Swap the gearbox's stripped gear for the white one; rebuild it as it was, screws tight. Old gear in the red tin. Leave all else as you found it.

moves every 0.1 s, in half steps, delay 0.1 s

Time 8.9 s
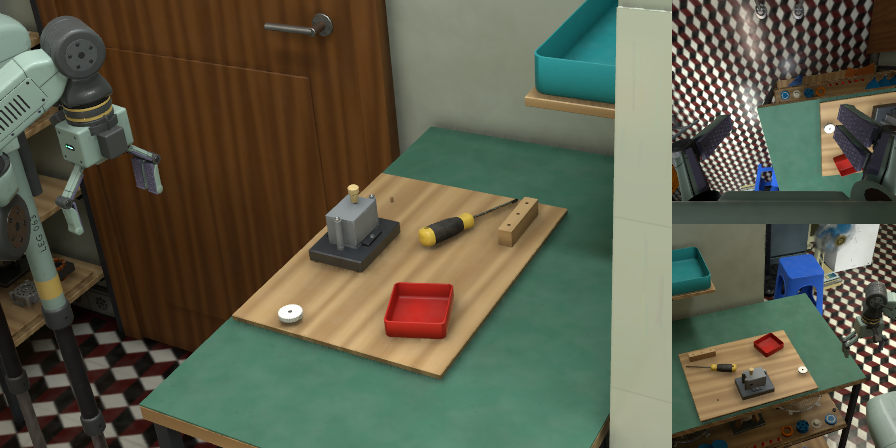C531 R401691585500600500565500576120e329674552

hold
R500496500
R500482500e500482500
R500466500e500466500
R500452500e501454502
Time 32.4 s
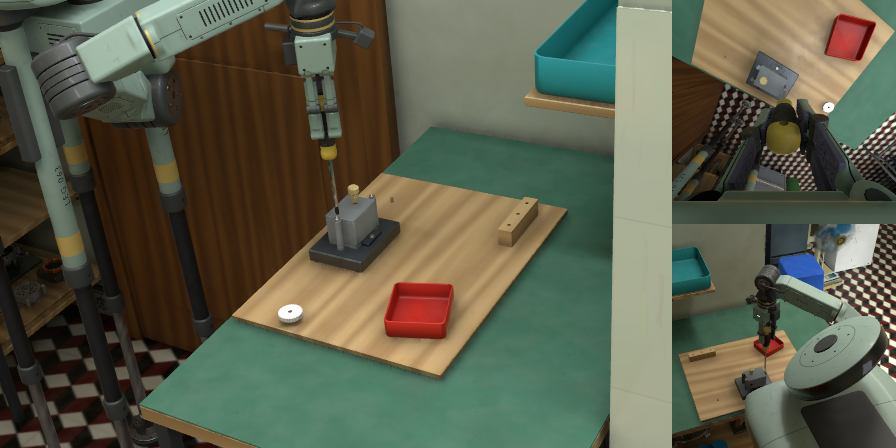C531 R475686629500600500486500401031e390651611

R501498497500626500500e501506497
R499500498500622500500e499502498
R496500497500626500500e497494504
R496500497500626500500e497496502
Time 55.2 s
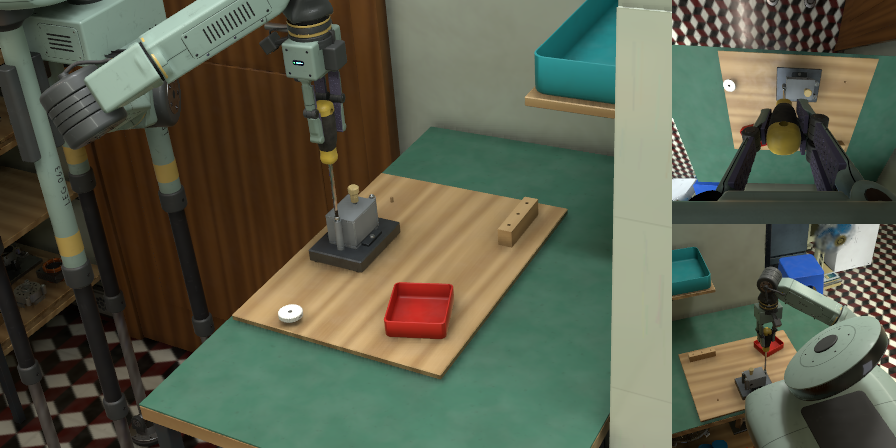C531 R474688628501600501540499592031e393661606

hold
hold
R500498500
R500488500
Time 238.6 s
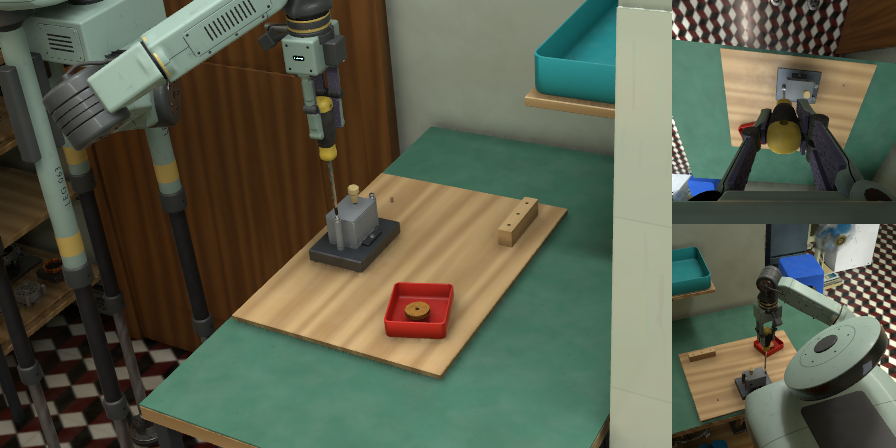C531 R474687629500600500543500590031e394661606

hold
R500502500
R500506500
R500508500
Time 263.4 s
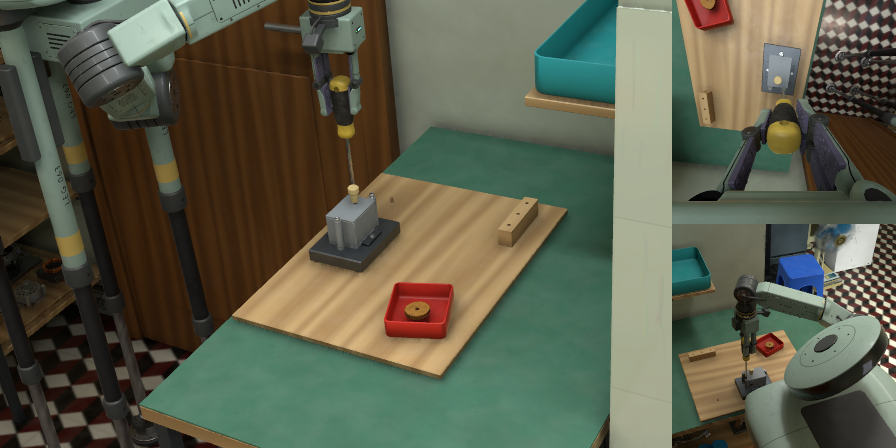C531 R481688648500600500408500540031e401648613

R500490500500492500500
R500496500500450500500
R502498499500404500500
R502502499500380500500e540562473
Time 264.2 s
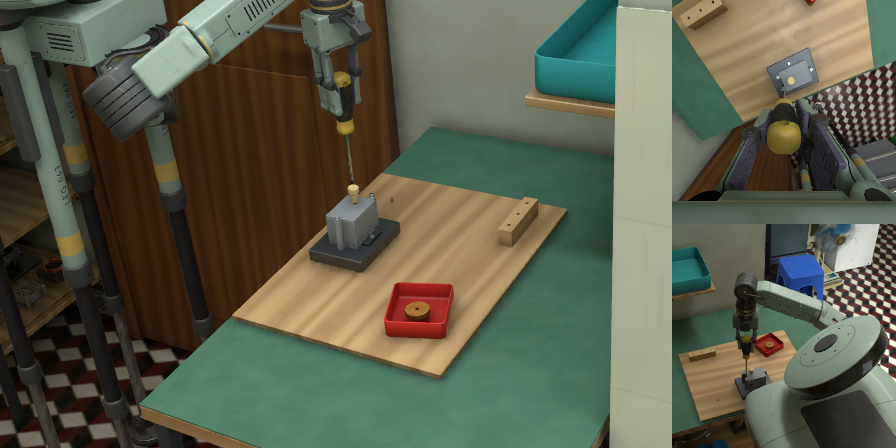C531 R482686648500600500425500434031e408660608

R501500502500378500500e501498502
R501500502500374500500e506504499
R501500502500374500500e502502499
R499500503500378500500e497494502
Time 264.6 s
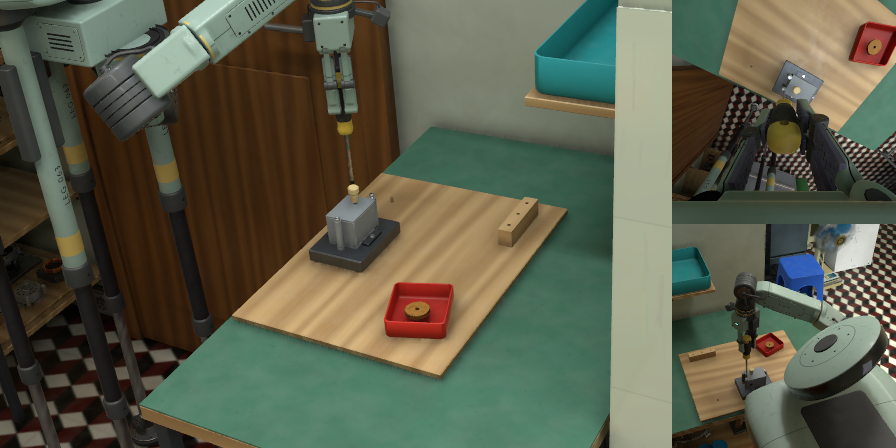C531 R482686648500600500503500400031e409660608

R497500504500374500500e498498501
R499498503500374500500e500500500
R498500501500374500500e500500500
R498500501500378500500e498496501
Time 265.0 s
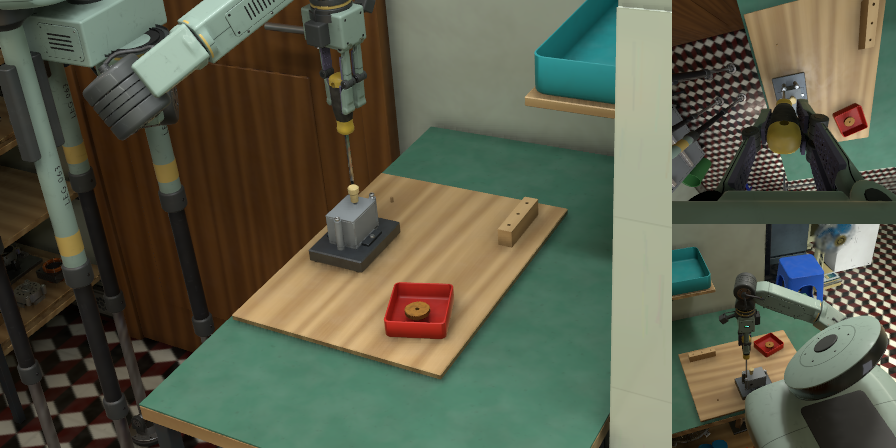C531 R482686649500600500580500440031e408659608

R496500500500376500500e502504499
R497500499500376500500e502504499
R497500499500374500500e498500501
R497498499500374500500e497494502
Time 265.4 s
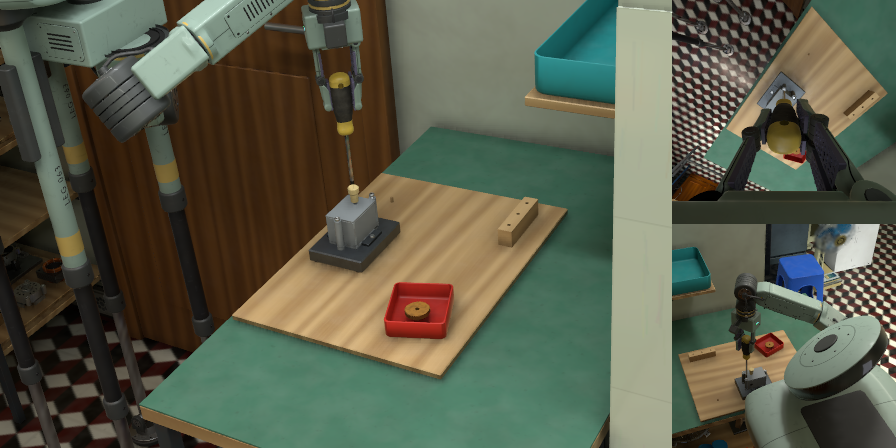C531 R481686649500600500597500525031e408660608

R499498498500376500500e502502499
R499500498500378500500e502502499
R499500498500386500500e498498501
R501500502498424501500e497494502
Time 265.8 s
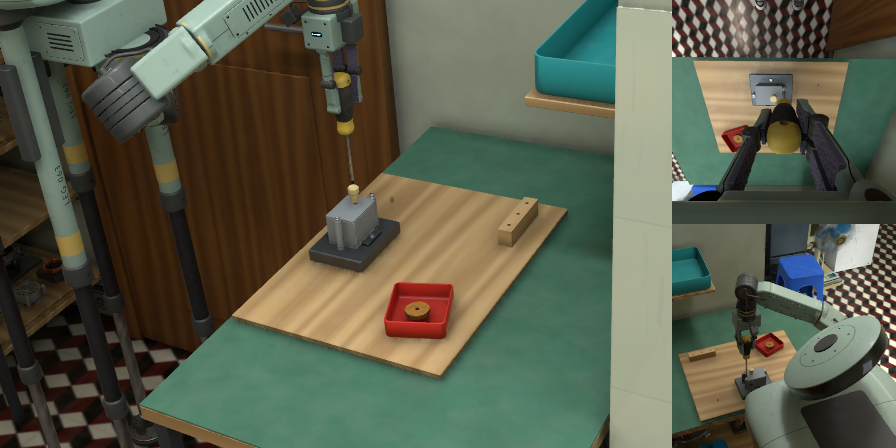C531 R481686648500600500542500591031e408660608

hold
hold
R499500498500500500500
hold
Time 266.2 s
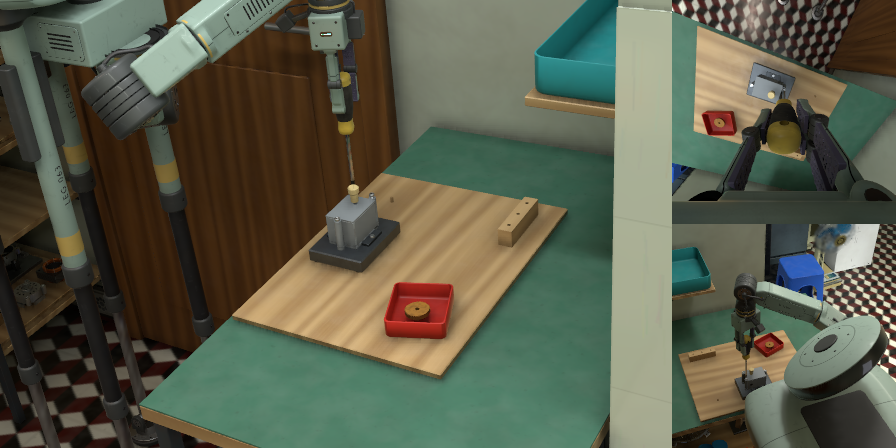C531 R481686649500600500520500598031e408659608

hold
R500502500
R500506500
R500508500
R500508500500506500500
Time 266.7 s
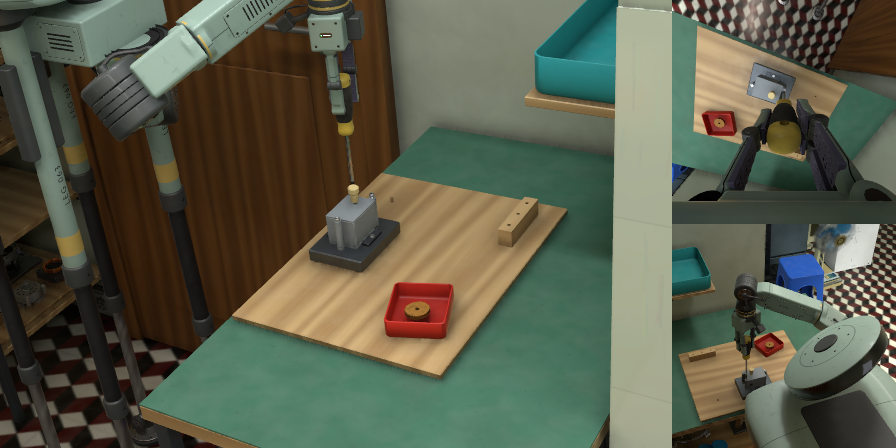C531 R481687648500600500520500598031e408660608

R501506502500544500500
R501506502500588500500e470456516
R500508500500612500500
R500508500500614500500e478468514
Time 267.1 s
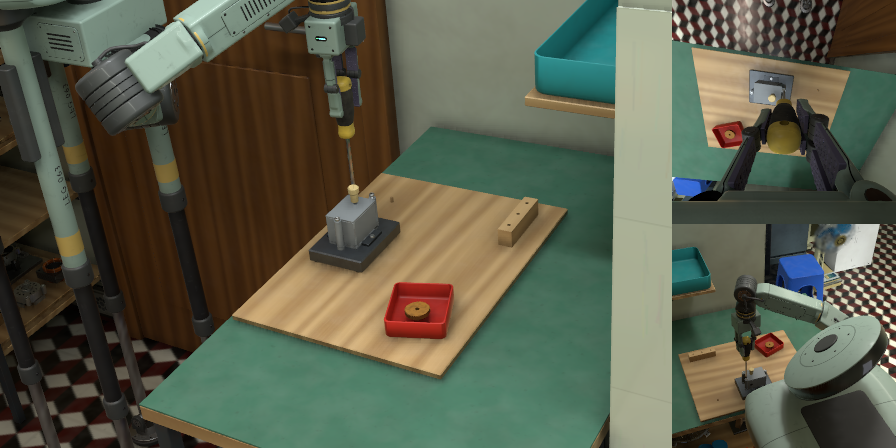C531 R481688649500600500549500587031e405656609

R500508500500612500500e497492504
R504508503498612501500e503500501
R502508499500614500500e503500501
R502508499500614500500e503506498
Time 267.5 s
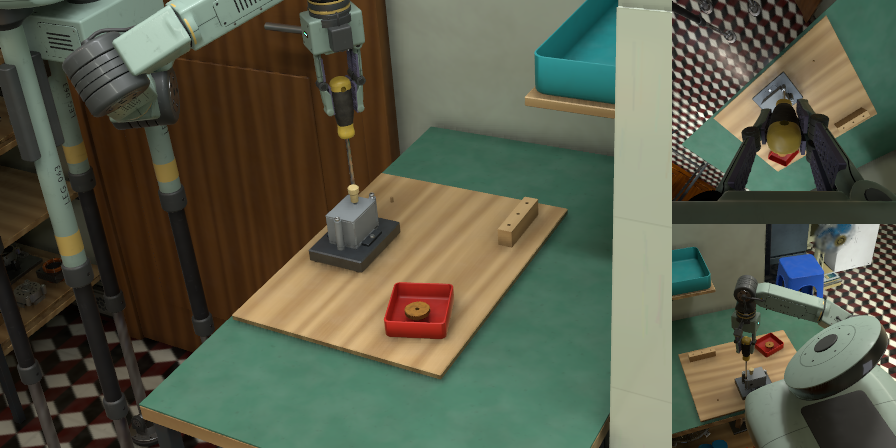C531 R481688649500600500597500523031e403651611

R502508499500614500500e504508495
R503508496501614502500e503504498
R503508496501612502500e502502499
R501508497500614500500e505508497
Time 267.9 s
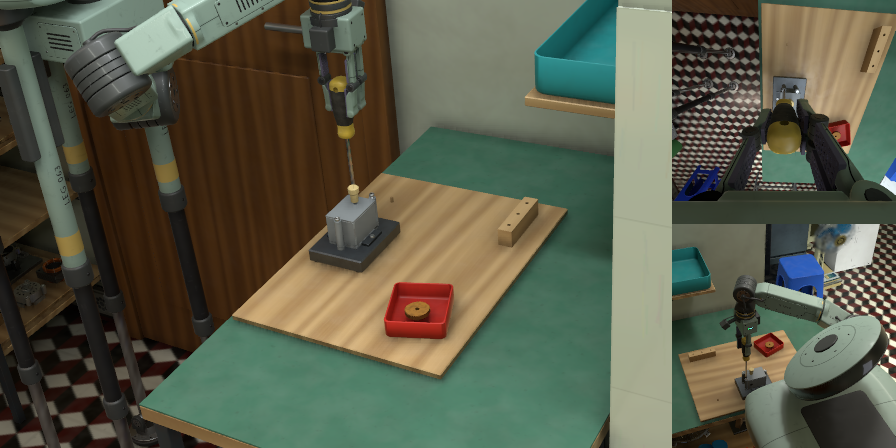C531 R482688649500600500583500445031e403651611

R502506499498614501500e504510495
R499506498500616500500e498498501
R499506498500616500500e497496502
R499506498500612500500e499502498
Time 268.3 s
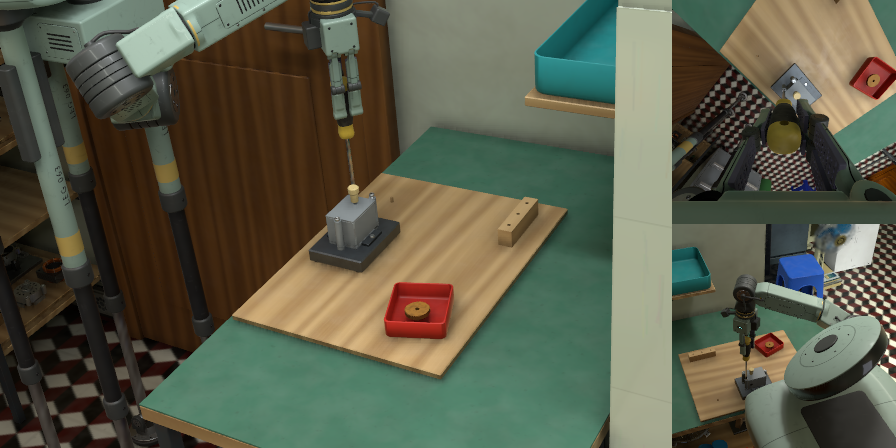C531 R482688648500600500516500401031e403652611

R500506496501614502500e502502499
R500506496501614502500e502502499
R497506499500616500500e501506497
R498506501498616501500e503508496
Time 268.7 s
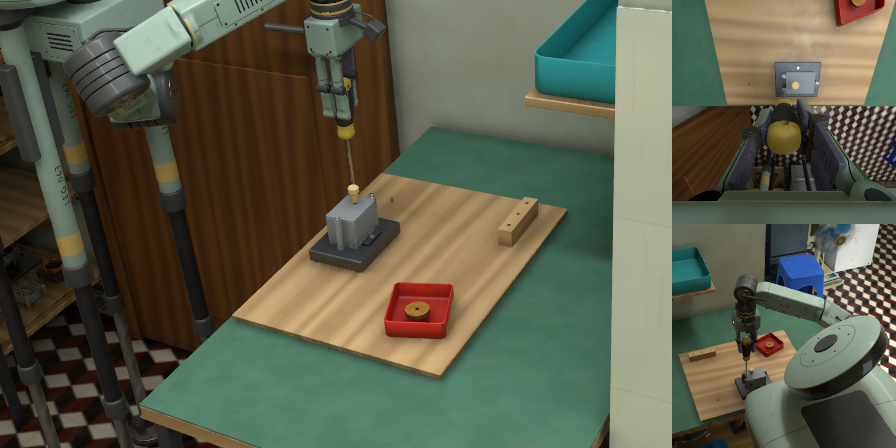C531 R482688648500600500439500420031e403651611

R500506496501614502500e498498501
R501506497501614502500e496498500
R497506499500616500500e497502499
R498506501498608501500e496498500
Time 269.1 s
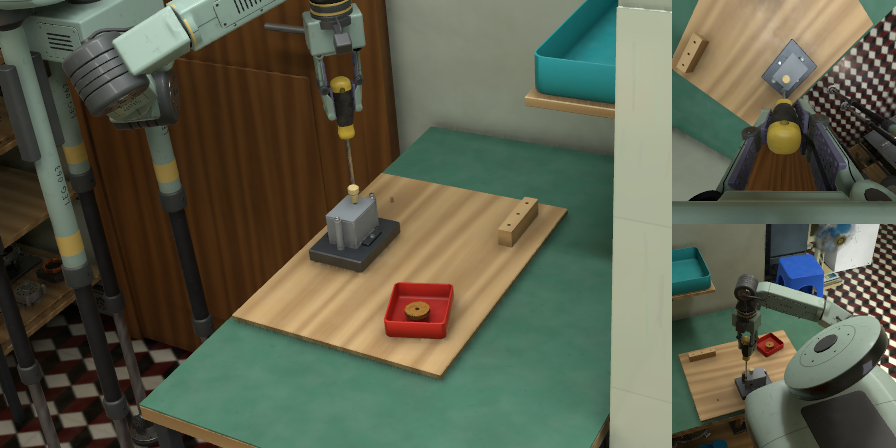C531 R481688647500600501400500491031e402651611

R497506499500570500500
R499506498500528500500
hold
hold
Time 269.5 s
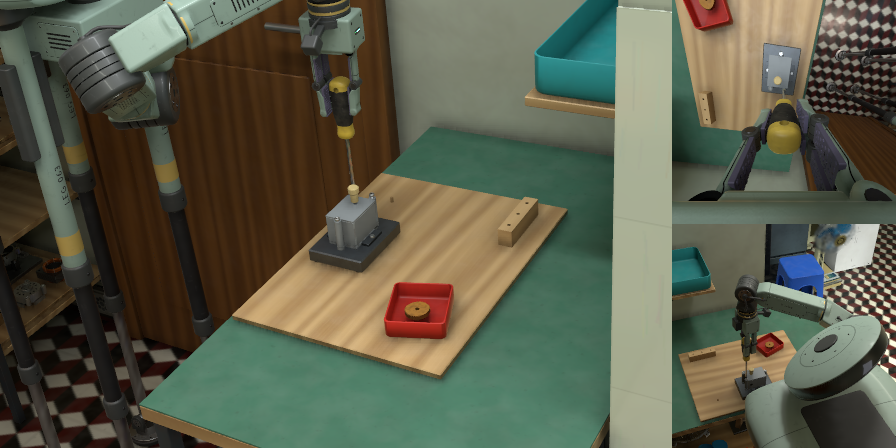C531 R481688648501600500409500541031e401650612

R500498500
R500490500
R500486500
R501488502498490501500
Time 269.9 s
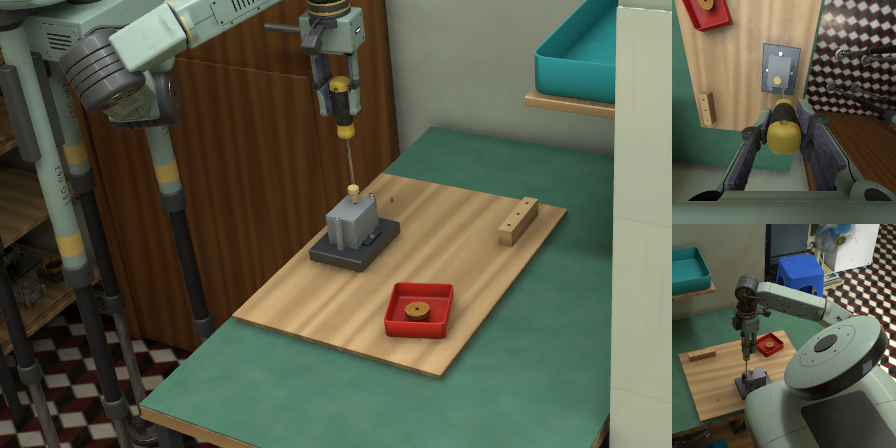C531 R481688647500600500409500541031e401650612

R500496500500450500500
R501500502500404500500e532552475
R502502499500382500500
R503500501500374500500e531540485
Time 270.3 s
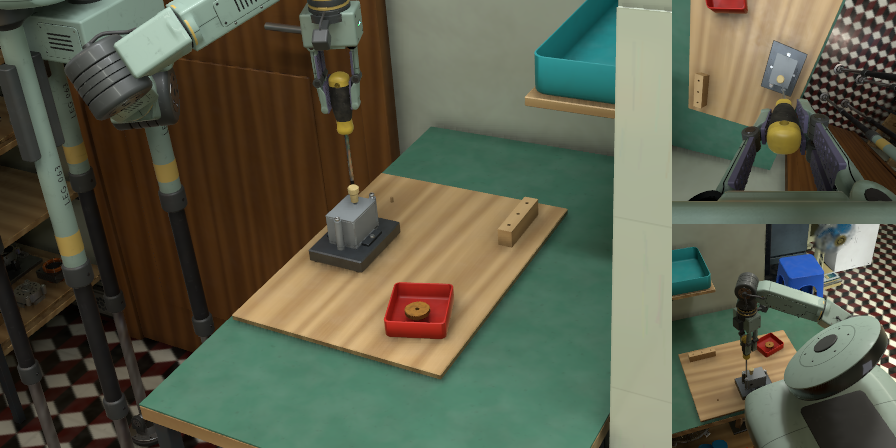C531 R481686648500600500400500509031e404654610

R505500502499374503500e511506499
R502500503498374501500e505498502
R501500502500374500500e504504500
R500500500502376499500e499504498
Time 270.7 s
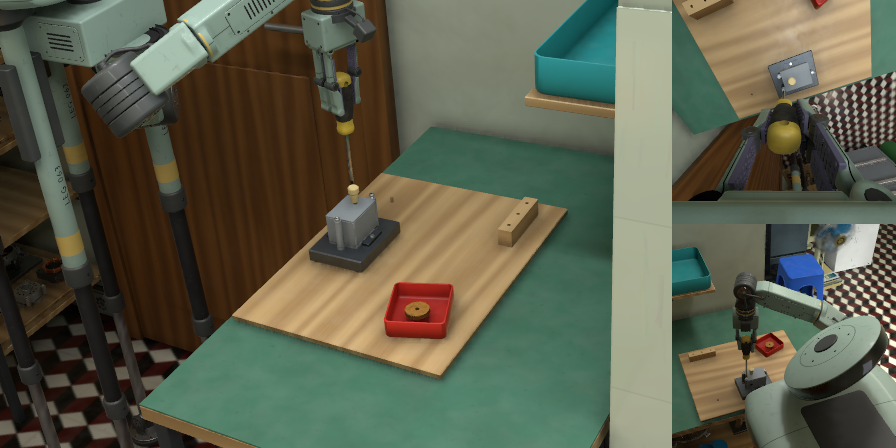C531 R482686648500600500431499428031e408659608

R499500503500378500500e497494502
R499498503500374500500e500498500
R499500503500374500500e504504500
R498500501500378500500e502504499
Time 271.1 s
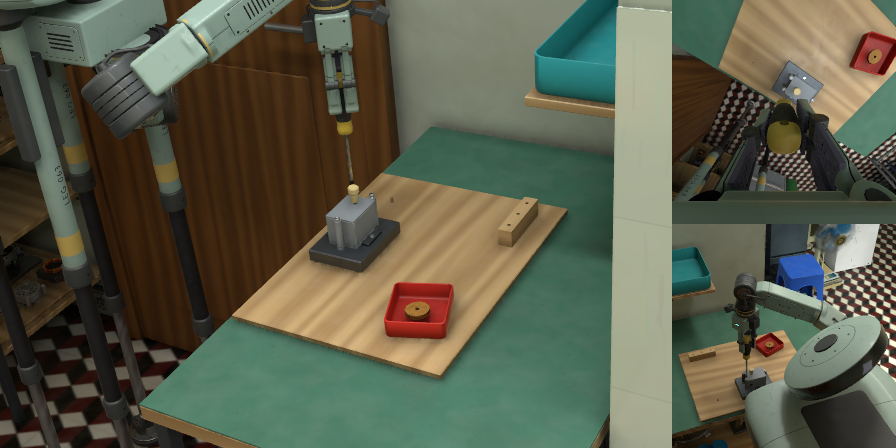C531 R482686648500600500514500401031e408659608

R498500501500376500500e497494502
R498498501500374500500e500498500
R498500501500374500500e503506498
R497500499500376500500e500502500
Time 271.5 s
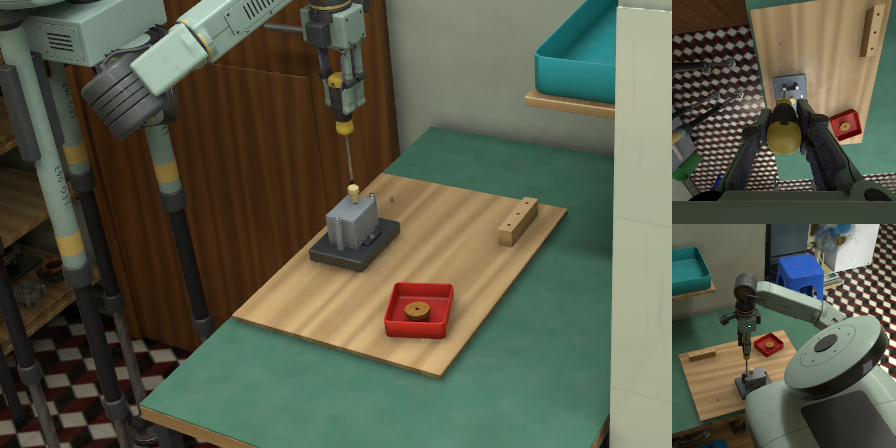C531 R481686649500600500586500448031e408659608

R497500499500376500500e495492503
R497498499500376500500e500500500
R499500498500376500500e503506498
R499500498500376500500e502504499
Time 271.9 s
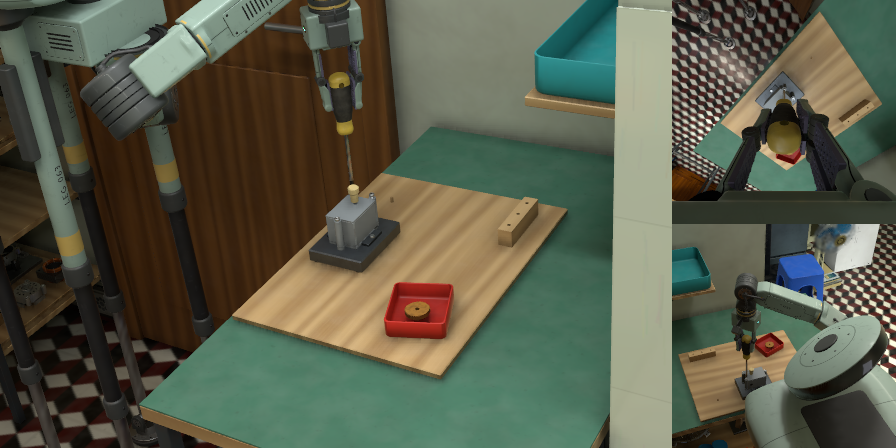C531 R481686648500600500594500535031e408660608

R499500498500374500500e497494502
R499500498500384500500e503506498
R501500502498426501500
hold
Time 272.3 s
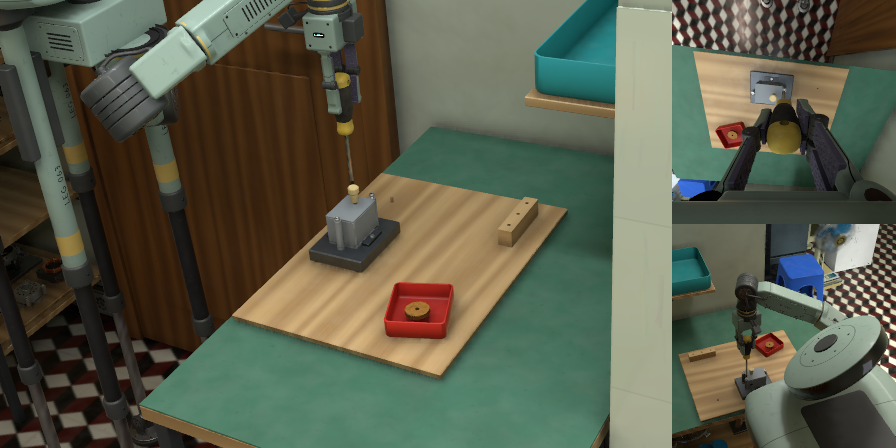C531 R481686648500600500534500594031e408660607

R500498500500494500500
hold
hold
R500504500e490490503
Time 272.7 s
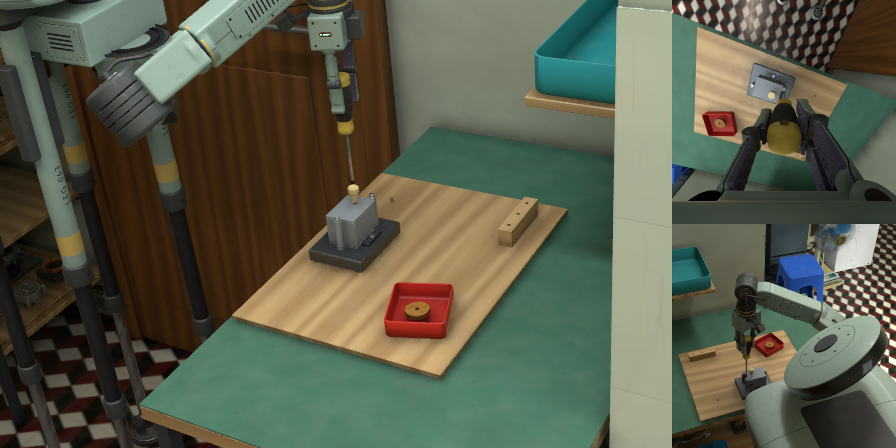C531 R481686648500600500521500598031e409662607

R501508502e487484505
R499510503e489490501
R500510500500508500500
R500508500500550500500
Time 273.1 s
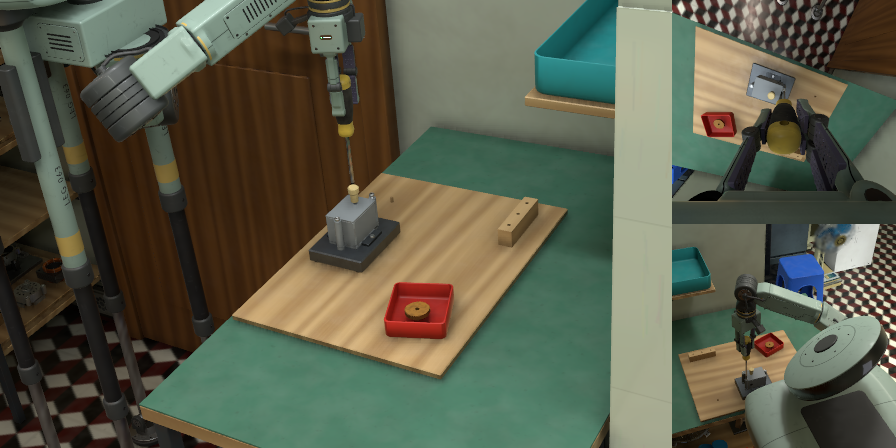C531 R481687648500600500521500598031e407660608

R500506500500596500500
R501508502500620500500
R502508503498622501500e484468516
R502510503498622501500e498492505
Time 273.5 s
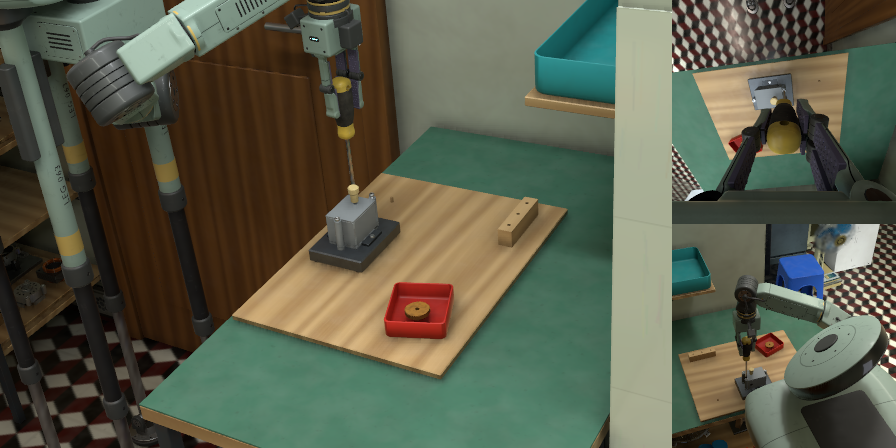C531 R481688649500600501570499571031e403653610

R503508498501624502500e499498503
R503508496503626501500e500500500
R502508499500626500500e503506496
R503508501498624501500e508512493
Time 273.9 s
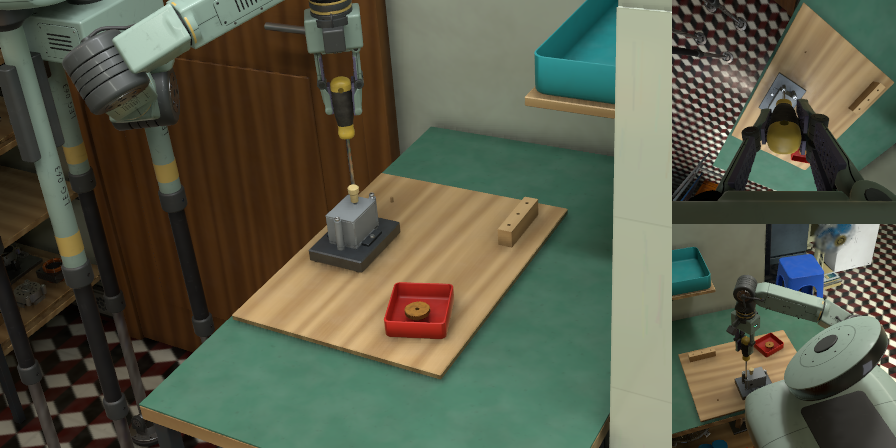C531 R481688649500600501600500491031e402651612

R503508496501624502500e503504498
R503508496501626502500e500500500
R499508498500624500500e501504497
R501508502498622501500e504510495
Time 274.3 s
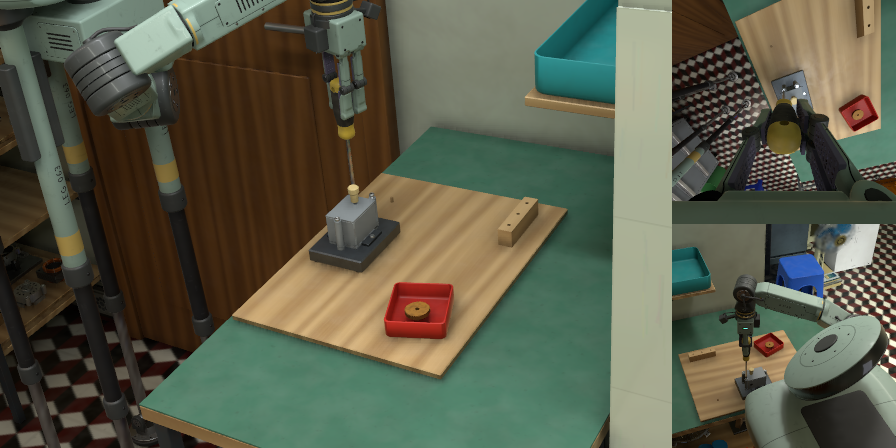C531 R482688648500600500554500416031e403651611

R503508496501626502500e503508496
R503508496501626502500e497498502
R499508498500626500500e493498499
R499508498500624500500e498504497
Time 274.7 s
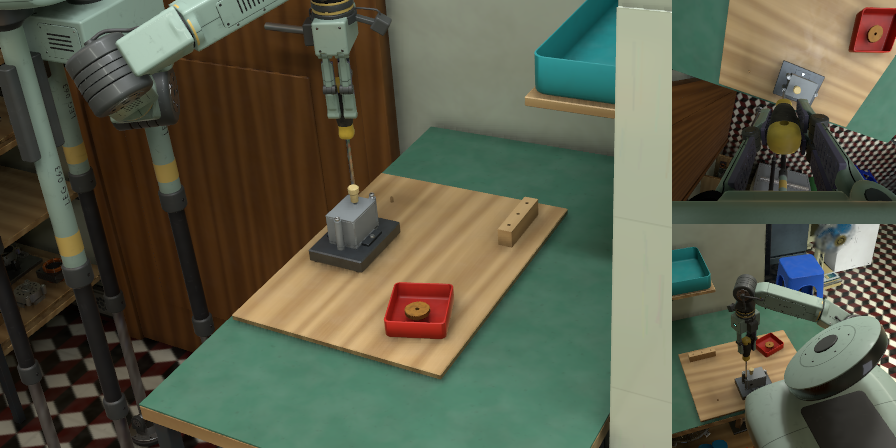C531 R482688648500600500470500405031e403651611

R499508498500624500500e497506495
R496508497502624499500e498508497
R497508499500626500500e493500499
R498508501500624500500e496500500
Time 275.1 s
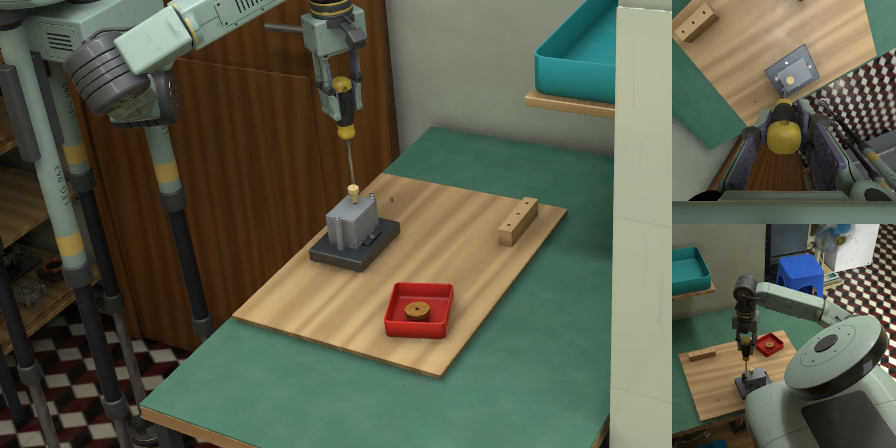C531 R481688648500600500407500464031e402651611

R502508499501620502500e490486508
R500508500500578500500e488486507
R500508500500530500500e492492502
R500508500e497500499
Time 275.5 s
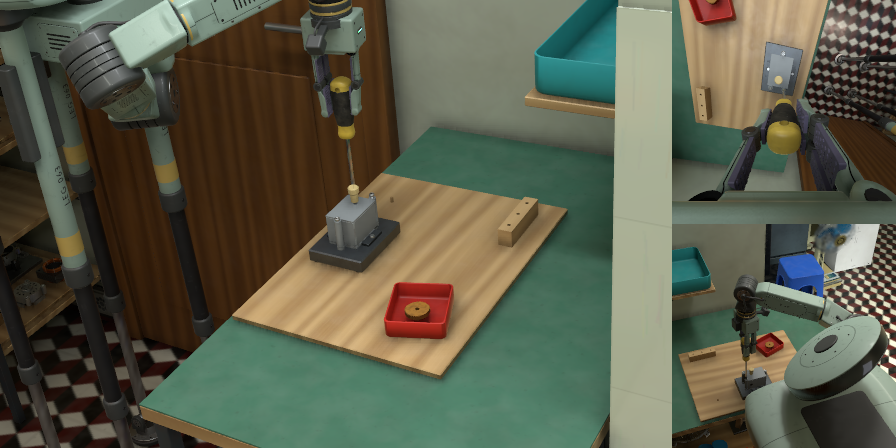C531 R481688648500600500407500538031e401649613

Re499502498
hold
R499508498500500500500
R499506498
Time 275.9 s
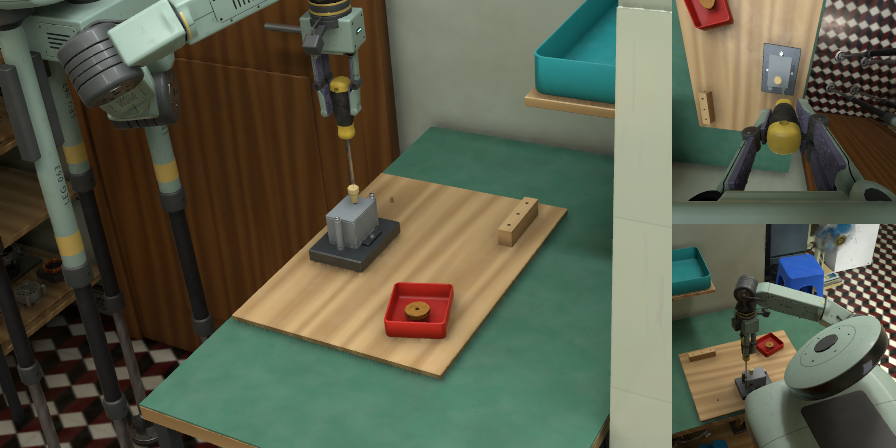C531 R481688648500600500408500540031e401648613

R500498500e505506497
R500490500e511510496
R500486500
R500490500500492500500
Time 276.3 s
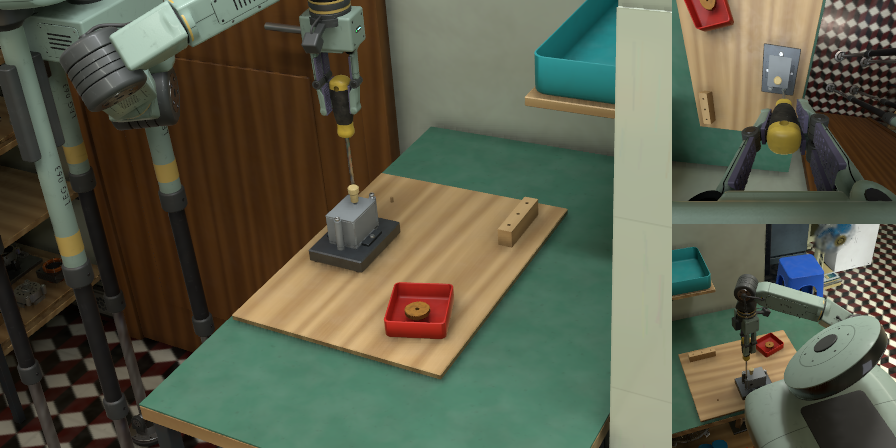C531 R481687648500600500408500540031e401650612

R502496499500450500500
R502500499500404500500
R502500499500380500500
R501500502500374500500e530542484
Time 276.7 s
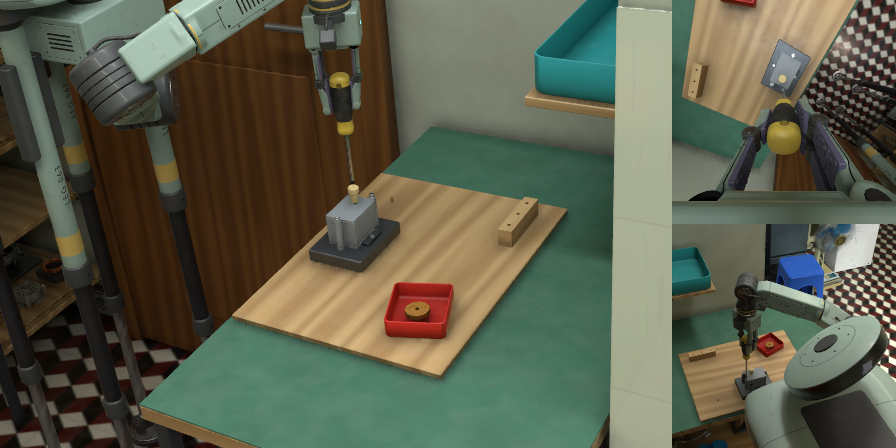C531 R481686648500600500400500496031e404654610

R500500500500378500500e518518495
R502500503498376501500e505500502
R503500501500374500500e500492504
R501500502500374500500e501498502
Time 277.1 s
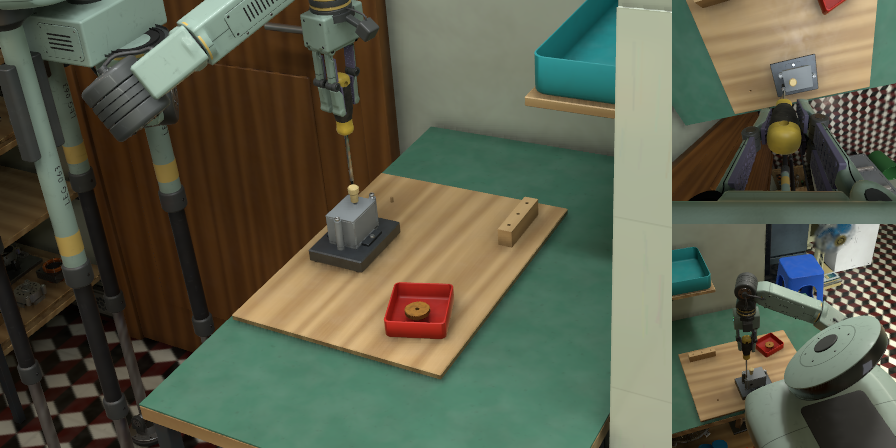C531 R482686648500600500440500420031e408660608

R498500501500374500500e503504498
R501500502500374500500e504502500
R501500502500378500500e497492504
R499500503500376500500e501498502
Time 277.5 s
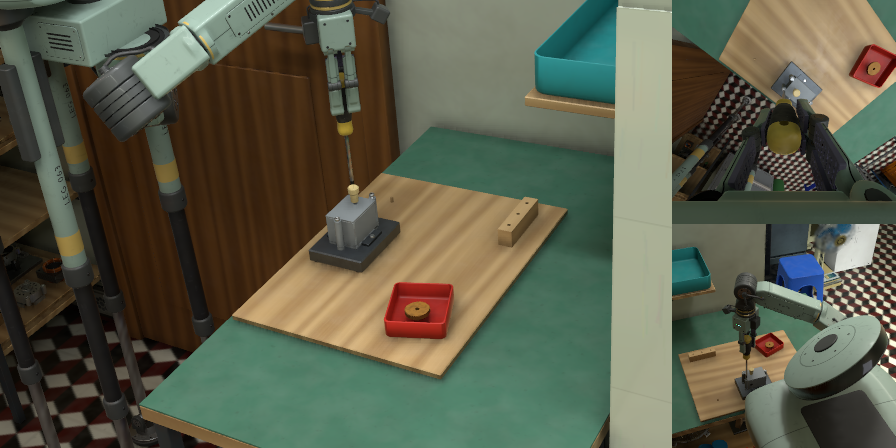C531 R482686648500600500525500403031e408660608

R498500501500374500500e503504498
R498500501500374500500e502502499
R498500501500374500500e495494503
R496498500500376500500e498498501
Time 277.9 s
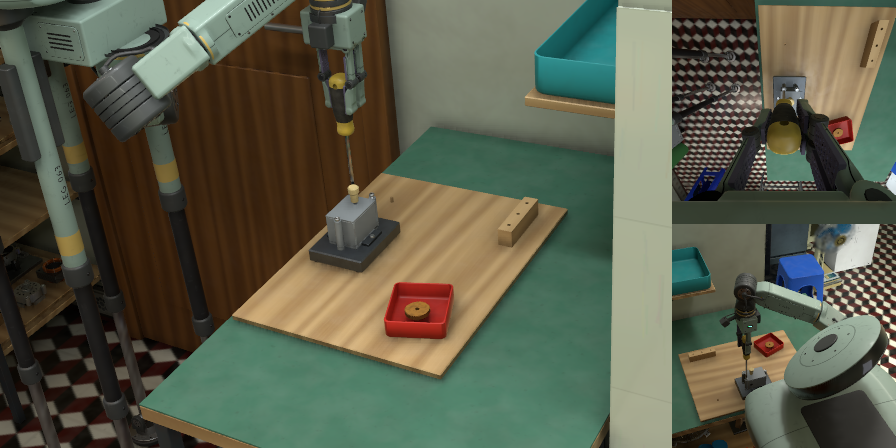C531 R481686648500600500591500459031e408660608

R497498499500376500500e503506498
R499500498500374500500e502502499
R499500498500376500500e497494502
R497500499500378500500e498498501
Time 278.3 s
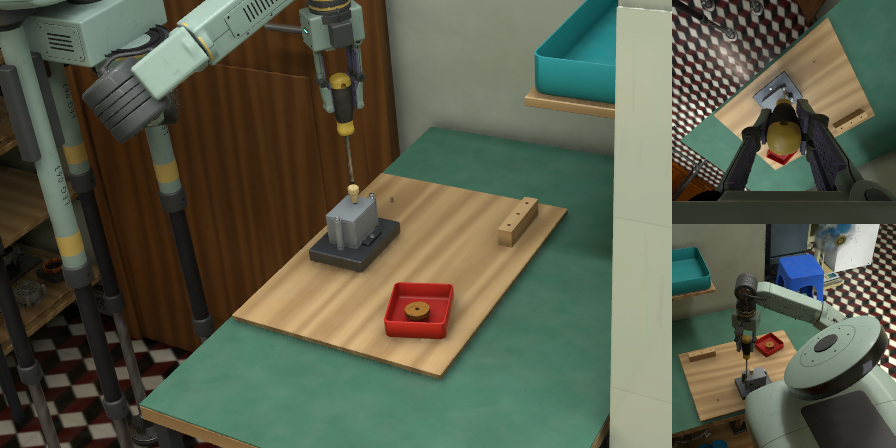C531 R481686648500600500589500546031e408660608

R499500498500376500500e503506498
R501500497500386500500e501498502
R502498499500424500500e496490505
R501500502498468501500
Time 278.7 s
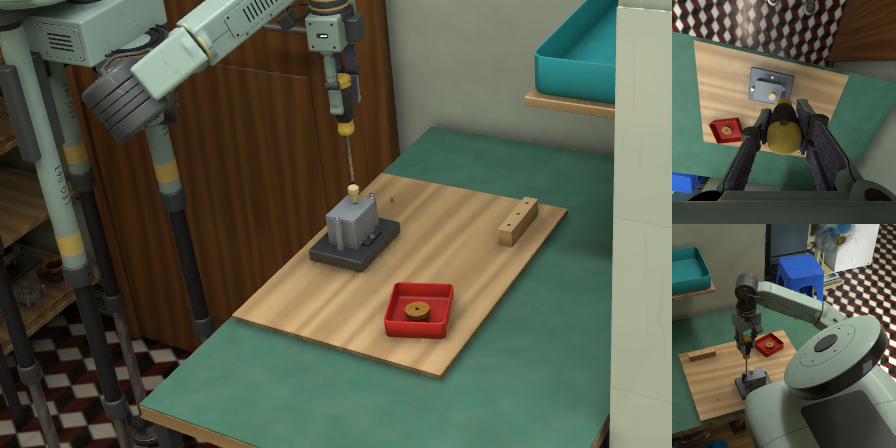C531 R481686648500600501526500597031e408660608

R501500502
R500500500500500500500
hold
R498502501
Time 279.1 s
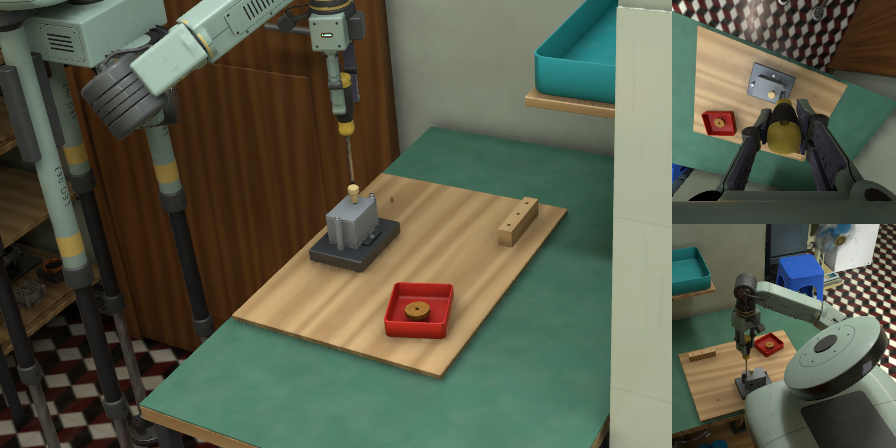C531 R481686648500600500520500598031e408659608

R499508503
R499510503
R500508500500508500500
R500506500500546500500
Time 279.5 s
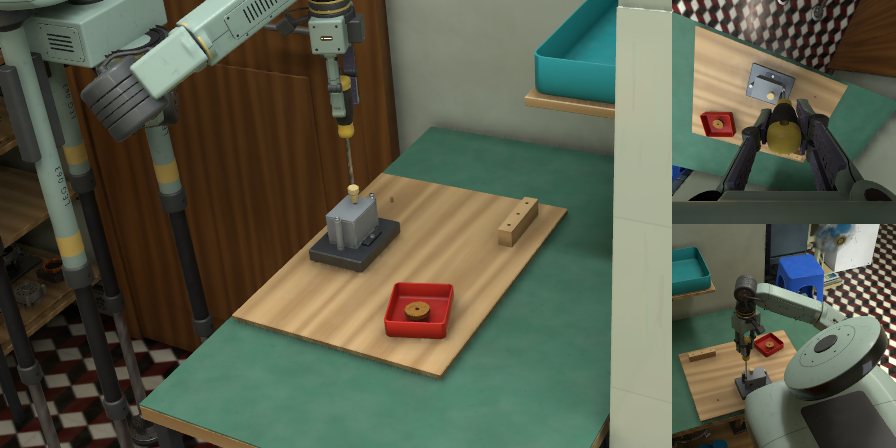C531 R481688649500600500521500598031e408660608

R499506503500586500500
R499508503500608500500
R499508503500614500500e483468514
R503508501501616502500e497494502
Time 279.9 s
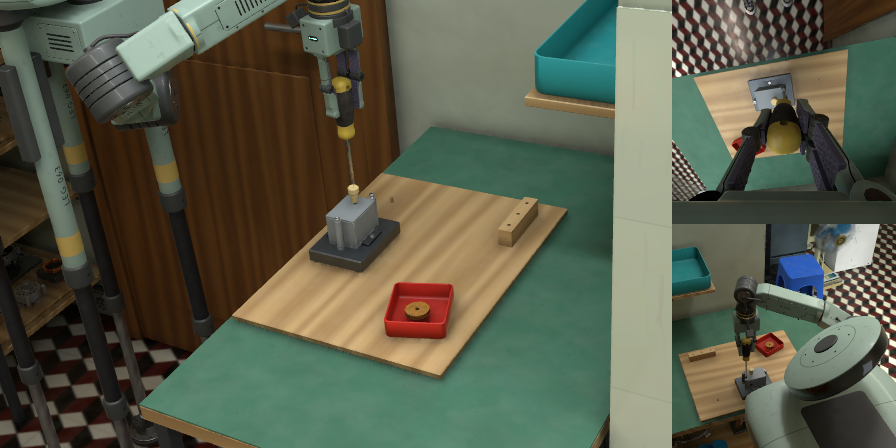C531 R481688649501600500573500569031e403653610

R503508501501616502500e505506497
R504508500501612502500e501498502
R501508502500614500500e498496501
R500508500500618500500e502502499
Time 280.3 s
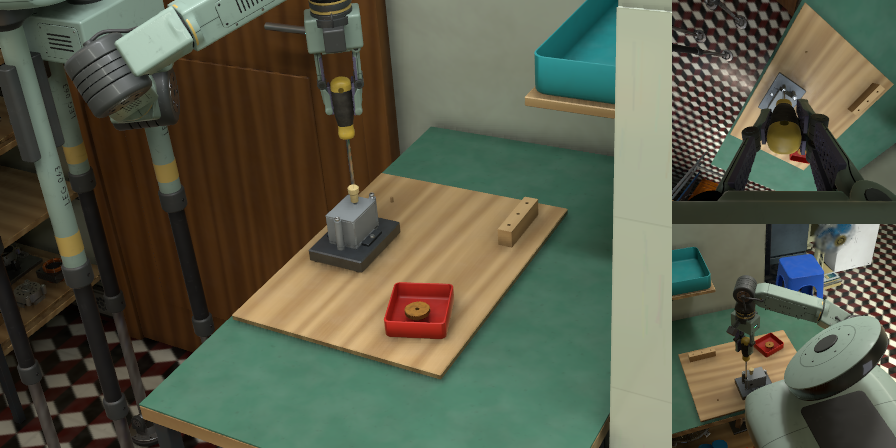C531 R481688649500600500600500493031e403652611

R503508498501614502500e501504497
R503508498501612502500e502502499
R503508498501614502500e503506496
R500508500500616500500e502510495
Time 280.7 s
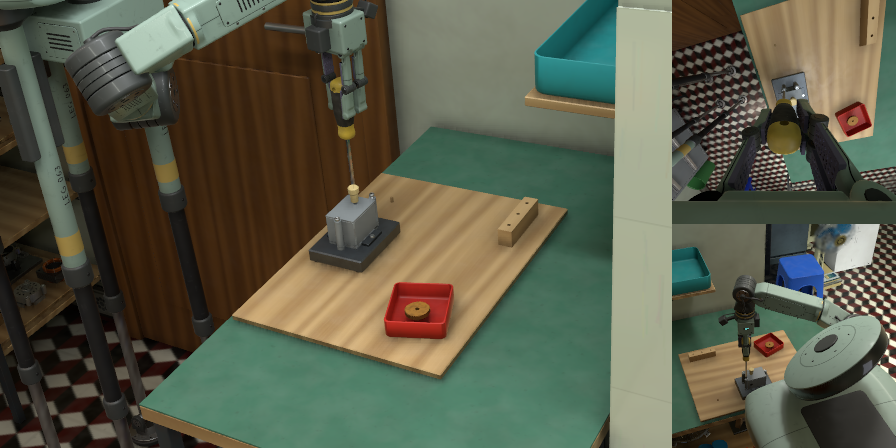C531 R482688649500600500563500422031e403651611

R500508500500616500500e500508496
R500508500500616500500e499504498
R500508496503614501500e497502499
R500508496503616501500e496500500
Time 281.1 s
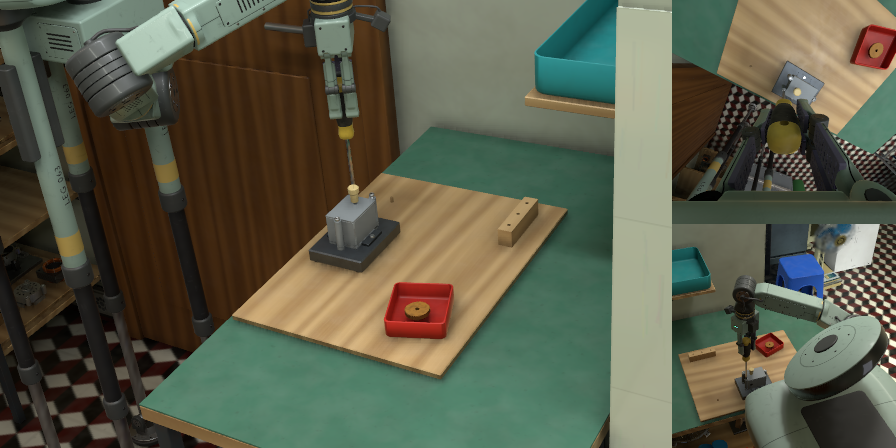C531 R482688648500600499485499401031e403652611

R501508497501616502500e497500499
R498508501500616500500e503506496
R497508499500616500500e501510493
R496508497502616499500e498506497
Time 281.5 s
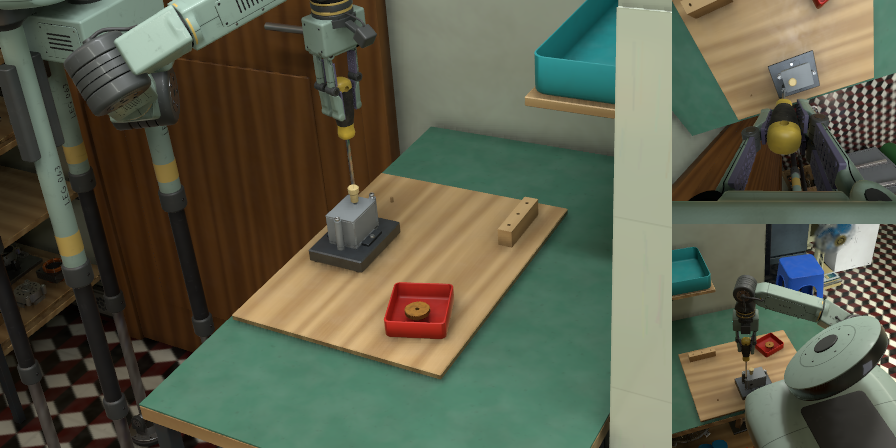C531 R482688648500600499417500444031e403651611

R498508497503614501500e497504499
R500508500501616502500e498500501
R498508501500606500500e495494503
R498506501500568500500e495492503
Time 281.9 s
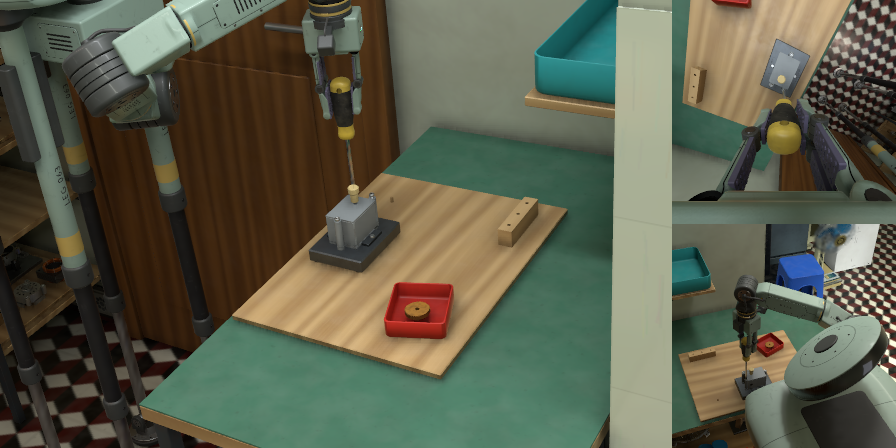C531 R481688648500600500402500522031e402651611

hold
hold
hold
R500498500
R500488500
